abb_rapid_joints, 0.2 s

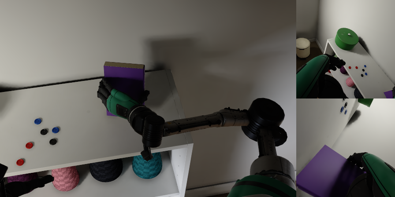R joints 63 66 -51 128 15 -88 -8, 526 -346 116, 41 -86 -32, 89 44 -5, 96, tips 16 -13 122, 22 110 121, 5 109 125, -12 109 120, -28 103 103. L joints 91 42 -40 109 78 -91 107, 480 69 287, 13 -81 -57, -89 -35 29, 96, tips 15 12 123, 21 -106 124, 4 -106 125, -13 -107 122, -28 -104 102. Torso joints 296. Camera 33 301 1104, 34 -52 -78, -83 -56 1
T_ROB_R: MoveAbsJ [63.4,66.3,-50.8,128.0,14.6,-87.9,-8.1], vmax, fine, tool0;
T_ROB_R: g_MoveTo 96.0;
T_ROB_R: Set_thumb [15.8,-13.5,122.2];
T_ROB_R: Set_index [21.6,110.4,121.2];
T_ROB_R: Set_middle [4.6,109.2,124.9];
T_ROB_R: Set_ring [-11.9,109.4,120.1];
T_ROB_R: Set_little [-28.1,102.8,103.1];
T_ROB_L: MoveAbsJ [91.5,42.4,-40.5,108.9,78.1,-91.1,107.5], vmax, fine, tool0;
T_ROB_L: g_MoveTo 96.0;
T_ROB_L: Set_thumb [15.0,12.0,123.1];
T_ROB_L: Set_index [21.1,-105.6,124.2];
T_ROB_L: Set_middle [4.0,-106.2,125.3];
T_ROB_L: Set_ring [-12.6,-106.9,121.5];
T_ROB_L: Set_little [-28.1,-104.4,102.2];
Set_torso [295.7];

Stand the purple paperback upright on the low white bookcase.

T_ROB_R: MoveAbsJ [60.3,68.5,-54.6,130.1,2.7,-87.3,-6.5], vmax, fine, tool0;
T_ROB_R: g_MoveTo 93.1;
T_ROB_R: Set_thumb [10.9,1.2,124.4];
T_ROB_R: Set_index [20.9,100.5,123.8];
T_ROB_R: Set_middle [5.0,93.7,126.7];
T_ROB_R: Set_ring [-11.8,104.1,121.7];
T_ROB_R: Set_little [-28.1,103.0,103.4];
T_ROB_L: MoveAbsJ [91.5,42.4,-40.5,109.0,78.1,-91.1,107.5], vmax, fine, tool0;
